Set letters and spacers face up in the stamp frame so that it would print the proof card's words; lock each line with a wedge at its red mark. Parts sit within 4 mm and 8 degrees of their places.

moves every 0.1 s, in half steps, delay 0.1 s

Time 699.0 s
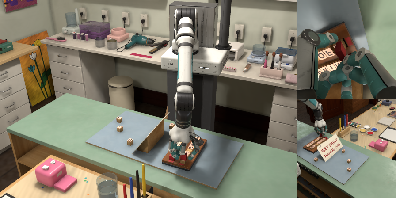C528 R526712535497600501404497527030t500462647i487504618m510513647r491512648l520507591e536594620

Rr499501500
Rt500500499r500500499
hold
hold
R500498504500502500500
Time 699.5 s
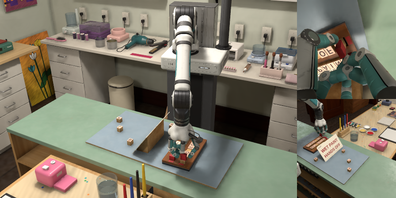C528 R526711535499600500403499526031t500463646i487505618m510513647r490513647l520507591e535592620

R499498506500504500500
hold
R500498504
hold
hold
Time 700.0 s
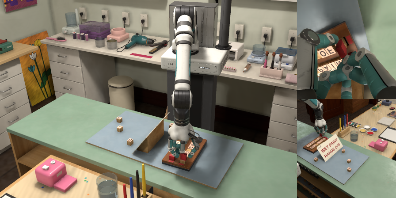C528 R526711536499600500404499528031t500463646i487505618m510513647r490513647l520507591e535592621

R500498502t500504501m499498500r502498500
Rt500502502
Rt500502502
Rt500503501r501498499
Rt500505500r501498499
Rt500506500r501498500
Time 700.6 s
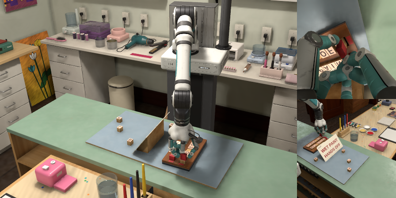C528 R526711535499600500404499528026t500466648i487505618m509512647r492511647l520507591e535592621

Rt500506500r502498500
Rt500507499r502498500
Rt500508497r502497499
Rt500509497
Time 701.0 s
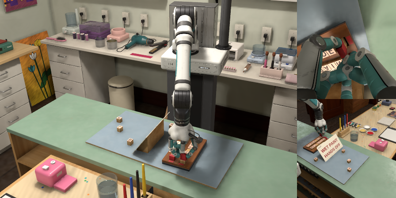C528 R526711536499600500404499528020t500473648i487505618m509511647r493510647l520507591e535592621

Rt500509496r501496499
Rt500509497
hold
Rt500507497
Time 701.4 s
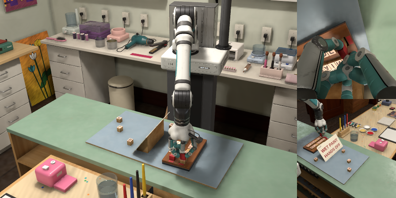C528 R526711536499600500404499528019t500477647i487505618m509511647r493513649l520507591e535592621

R500494502t500505498
R498490502
R496490496502500504500
R495492489503498510500
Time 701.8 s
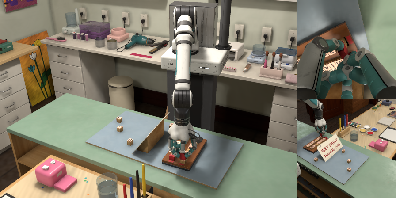C528 R526710535499600500404499528019t500478647i487505618m509511647r492513649l520507591e535591621

R493494485505496515500
R493496487503498514500
R497496494
hold
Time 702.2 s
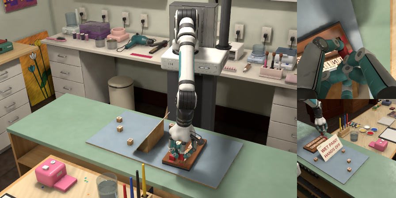C528 R524709532491600503404490526019t500478647i487505618m509511647r492513649l520507591e537595619

R498496502
hold
R498500502
R500508504500502496500
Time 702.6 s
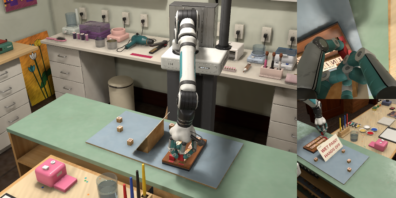C528 R524709532490599503404489526019t500478647i487505618m509511647r492513649l520507591e538595619

R499514506501504492500
R499516506501504494500
R499514506
R503510506
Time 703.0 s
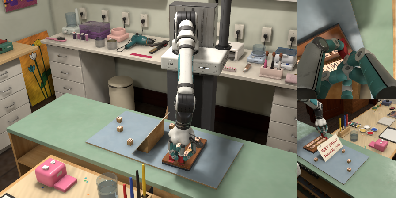C528 R524712533493600503404492529019t500478647i487505618m509511647r492513649l520507591e536597618

R503504508
R503500508
R501498508
R501498508
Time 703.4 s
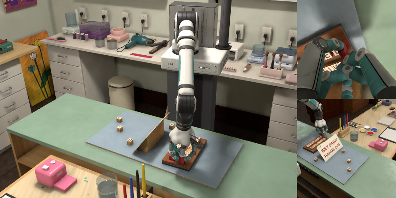C528 R525713534493600503404492529019t500478647i487505618m509511647r492513649l520507591e537597618

R501498508
R503498508
hold
R501496506
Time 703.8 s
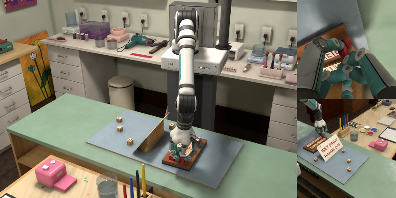C528 R526714535493600503404492529019t500478647i487505618m509511647r492513649l520507591e537596619

hold
hold
R498498502
hold
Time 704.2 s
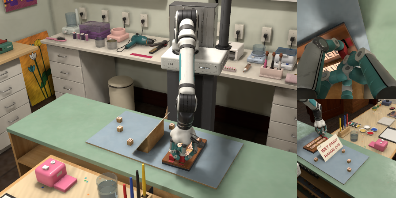C528 R526713535493600503404492529019t500478647i487505618m509511647r492513649l520507591e537595619

R500496500505500507500
R504494496512500515500
R508496497516500522500
R506498497514498522500
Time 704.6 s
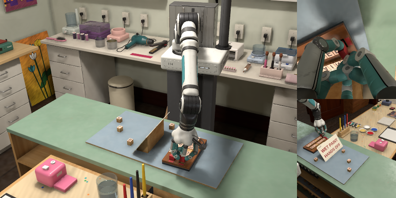C528 R526713535486599509405484528019t500478647i487505618m509511647r492513649l520507591e539598617

R502500500509498513500
R500504502
R502504502
R504500500498500498500
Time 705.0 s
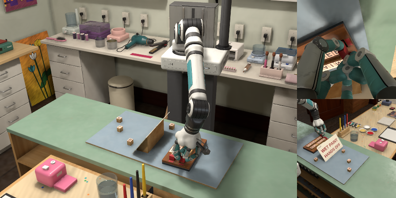C528 R527714534478597515407475526019t500478647i487505618m509511647r492513649l520507591e542604615

R500500502495500489500
R491504505490500481500
R487508509486500476500
R489510509488500477500
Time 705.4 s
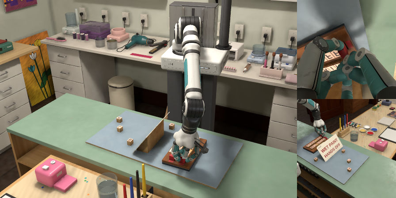C528 R527715534487599510405485527018t500478647i487505618m509511647r493513649l520507591e540602616

R493504505493500485500
hold
R500498502
hold
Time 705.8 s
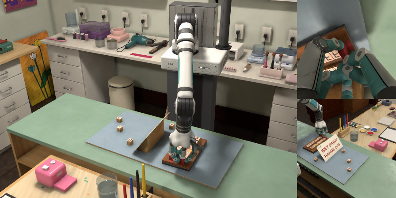C528 R526716535496600506404494527018t500478647i487505618m509511647r493513649l520507591e536599617

Rt500496499i499500500m501502500r496501500
Rt500495500i499500500r495500500
Ri500500499r495500500
Rt500495500i500500499r496501500
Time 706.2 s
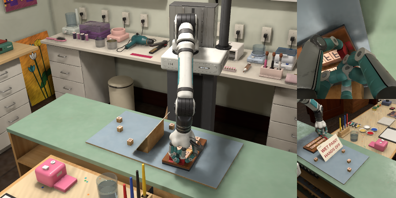C528 R526716535496600506404494527023t500475647i487504619m510513647r489513649l520507591e536599617

Rt500495500r499502500
Rt500495500r501502500
Rt500495500r502501499
Rt500495500r502500499
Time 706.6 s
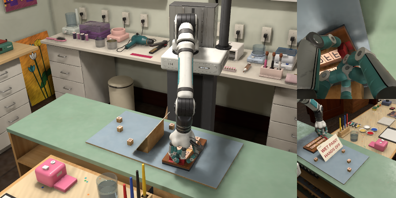C528 R526716535496600506404494527029t500469647i487504619m510513647r488515649l520507591e536599617

Rt500496500
Rt500498499r501499499
hold
Rt500499500r501498499
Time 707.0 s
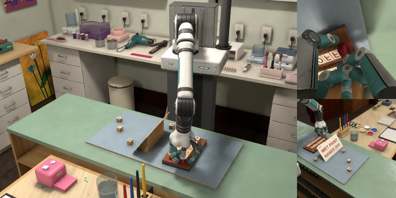C528 R526716535496600506404494527031t500465646i487504619m510513647r489514648l520507591e536599617

Rr501499499
R498496502
R498488502t500499500
R500478504
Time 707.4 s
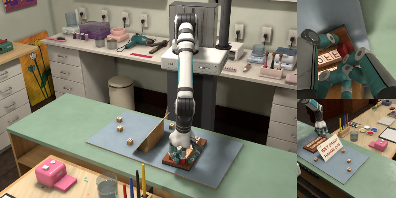C528 R526716535496600506404494527030t500464647i487504619m510513647r490513647l520507591e536599617

R500462504
R500446502
R500432500
R502428500
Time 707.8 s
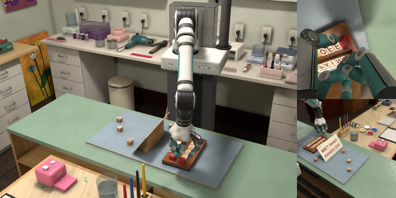C528 R526707535496600506404494527031t500463646i487504619m510513647r490513647l520507591e536595619

R500452502
hold
R498498502
hold
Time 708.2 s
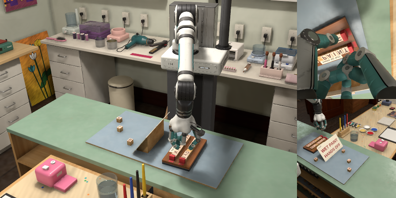C528 R526700535496600506404494527031t500463646i487504619m510513647r490513647l520507591e537590621

R500494502t500507500i517495516m507511500r492511500l489496526
R502476502t500504501i536489525m510513500r490514500l457486553
R508452501498500498500t500499500i538488523m511515500r489515500l453484549
R527430495496496498500t500492500i535489514m509513500r491513500l458486530
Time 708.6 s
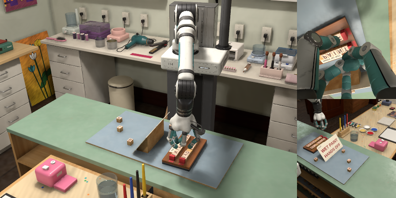C528 R526697534496600506404494527042t500468647i509497638m516522647r484522647l504502625e537589622

R550422487496490498500t500490500i526492506m508511500r492511500l466488513
R578442480496486498500t500489500i521493503m507510500r493510500l475492505
R595474476496484498500t500489500i516495501m507510500r493510500l480494503
R585500479498486498500t500489500i513495500m507510500r493510500l484495501
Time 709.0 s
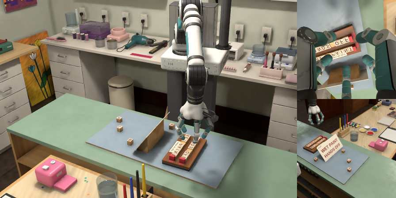C528 R539684531497600503402497520072t500456647i540487647m526535647r475535647l461487646e541584625

R562510486498488498500t500489500i512496500m507510500r493510500l487496500
R531506493r495507500
R510500501
hold
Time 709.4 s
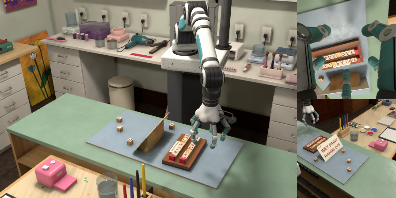C528 R551685527498600502401498513096t500444647i553483647m533545647r467545647l447483647e547587623

hold
hold
hold
hold
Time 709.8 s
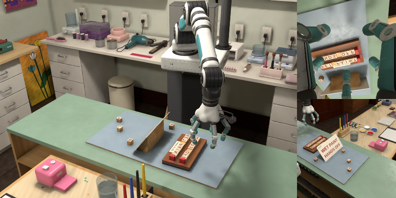C528 R551685528498600501401498513098t500443647i554482647m533546647r467546647l446482647e547587623

hold
hold
hold
hold
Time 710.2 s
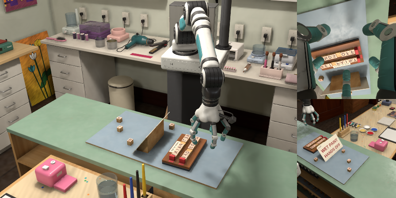C528 R551685528498600501401498513098t500443647i554482647m533546647r467546647l446482647e547587623

done
